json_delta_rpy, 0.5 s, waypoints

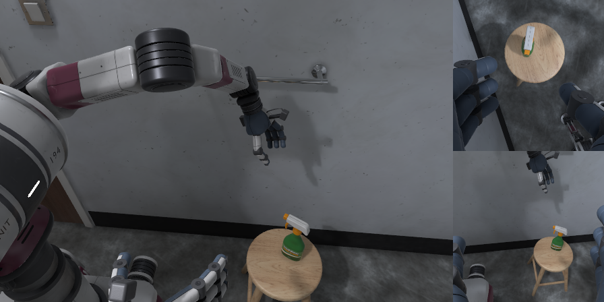R 442 -112 1177, 13 93 -34, 99 -11 10, 126, tips 0 -75 145, 23 74 147, 0 74 147, -23 74 147. L 606 387 946, 41 -18 -89, -38 -93 1, 62, tips 0 41 145, 23 -39 147, 0 -39 147, -23 -39 147. Camera 547 -311 1613, -8 72 -69, 100 10 -1

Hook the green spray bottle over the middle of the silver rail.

{"right": {"position": {"x": 0.5, "y": 0.3, "z": -0.3}, "rotation": {"roll": 0.0, "pitch": 0.1, "yaw": 0.1}}, "left": {"position": {"x": 90.4, "y": -33.4, "z": -76.0}, "rotation": {"roll": 4.6, "pitch": 8.8, "yaw": -3.2}, "thumb": {"thumb_x": 0.0, "thumb_y": 0.9, "thumb_z": 0.2}, "index": {"index_x": 0.0, "index_y": 0.2, "index_z": 0.4}, "middle": {"middle_x": 0.0, "middle_y": 0.2, "middle_z": 0.4}, "ring": {"ring_x": 0.0, "ring_y": 0.2, "ring_z": 0.4}}}
